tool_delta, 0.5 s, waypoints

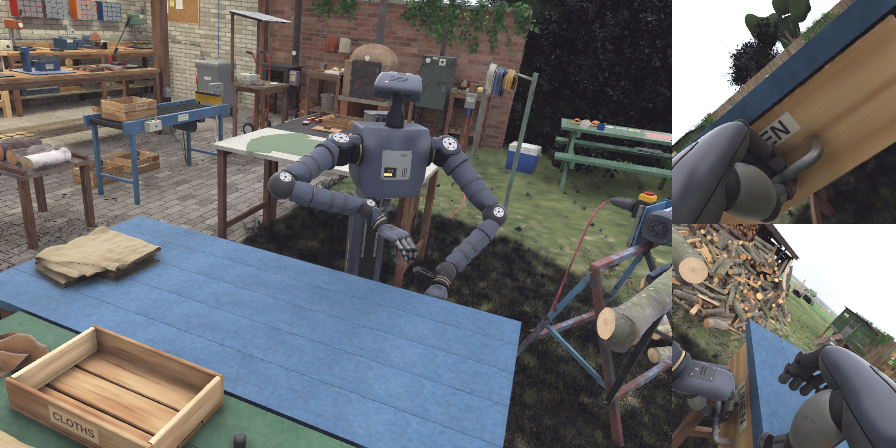R 301 733 1521, 31 90 -30, 66 -43 -62, 56, tips 15 11 125, 21 82 126, 4 83 125, -12 83 122, -27 85 109. L 387 924 1461, -23 82 -53, 34 58 74, 0, tips 14 -41 122, 20 -48 123, 4 -45 122, -12 -47 119, -28 -53 110. Base. Camera 1621, 3 38 93, 100 -9 0

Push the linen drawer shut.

R500500500501500499499t500499500i500500500m500500500r500500500l500500500 L498489497501500499500t502495494i502494500m498490502r499492501l499492500 B500500500
